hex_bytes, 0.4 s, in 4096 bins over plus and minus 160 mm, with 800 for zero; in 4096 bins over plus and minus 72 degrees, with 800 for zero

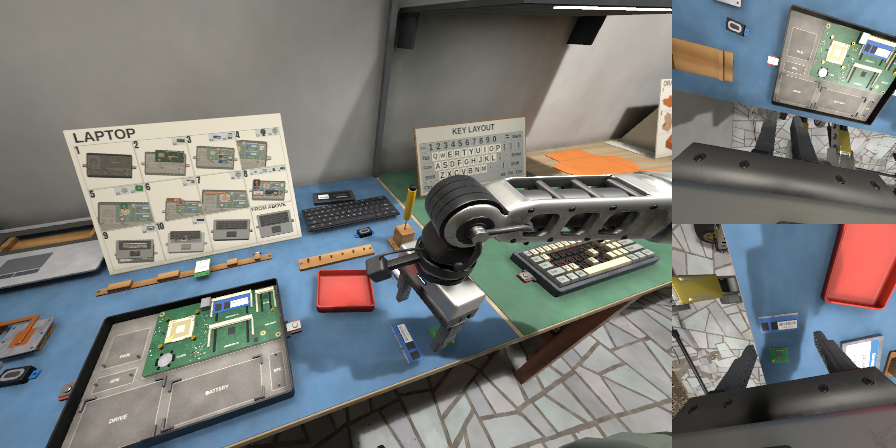R 133 361 211, 0 100 0, -38 0 92, 80. L -334 240 84, 1 100 -3, 95 0 30, 20. Base. Head -17 39. Camera 423, 0 63 78, 100 0 0

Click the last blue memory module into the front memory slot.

83A7C98E68007FE88B45D77F7357827FC8337FFD1D800800800800800
